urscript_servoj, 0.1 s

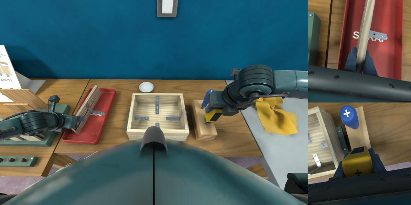R joints 97 65 -110 135 -113 75 -104, 373 -236 951, 27 -2 -96, -5 -100 0, 42. L joints 52 84 -92 119 28 -33 59, 408 360 832, 57 -8 -82, -17 -99 -2, 15. Torso joints 424. Base. Head 0 52. Camera 104 0 1345, 62 0 -79, 0 -100 0
servoj([1.7000, 1.1332, -1.9122, 2.3546, -1.9668, 1.3048, -1.8074]) # right
rq_move(158) # right
servoj([0.9068, 1.4590, -1.5997, 2.0741, 0.4957, -0.5832, 1.0243]) # left
rq_move(221) # left
set_torso([0.424])
set_base([0.000, 0.000, 0.0000])
set_head([-0.0014, 0.9078])

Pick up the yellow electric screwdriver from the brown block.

servoj([1.7005, 1.1341, -1.9113, 2.3549, -1.9656, 1.3051, -1.8079]) # right
rq_move(181) # right
servoj([0.9029, 1.4567, -1.6011, 2.0713, 0.4811, -0.5842, 1.0341]) # left
rq_move(255) # left
set_base([0.000, 0.000, -0.0002])
